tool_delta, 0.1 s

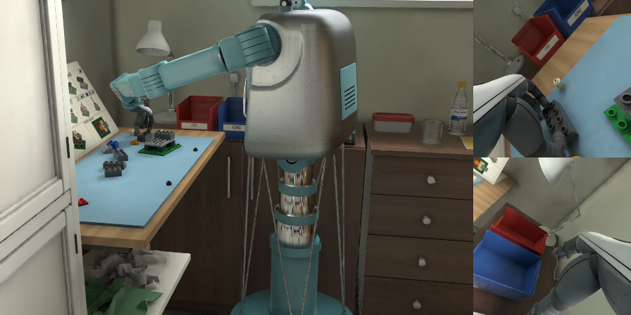R 134 273 2336, 0 100 0, -90 0 43, 96, tips 15 -12 123, 21 106 124, 4 106 125. L -326 533 1995, 0 100 0, -31 0 -95, 30, tips 16 -16 107, 16 -78 108, 6 -44 72. Base. Camera 557, 0 29 96, 100 0 0

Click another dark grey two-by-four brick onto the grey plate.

R500500500 L500500498500500500485t500494499i501506499m500500497
